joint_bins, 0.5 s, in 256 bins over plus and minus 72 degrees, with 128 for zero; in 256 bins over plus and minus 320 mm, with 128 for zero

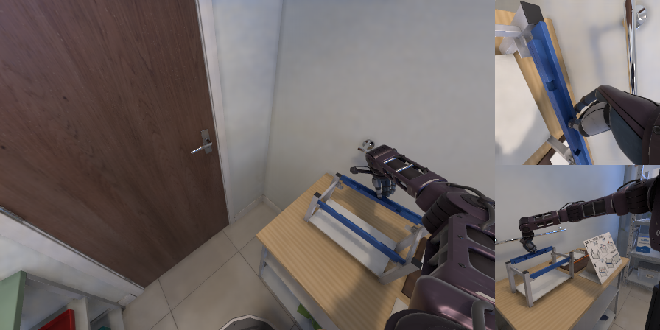R joints 64 66 -75 56 52 -77 34, 429 -595 206, -53 -12 -84, 61 -74 -28, 2, tips 13 34 104, 18 51 106, 0 46 105, -11 42 102, -23 45 91. Torso joints 796. Base. Camera 134 -19 724, 73 -13 -67, -18 -98 0

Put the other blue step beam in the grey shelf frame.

126 126 128 126 128 131 129 0 128 128 128 128 128 128 128 128 128 128 128 128 128 128 128 128 128 128 128
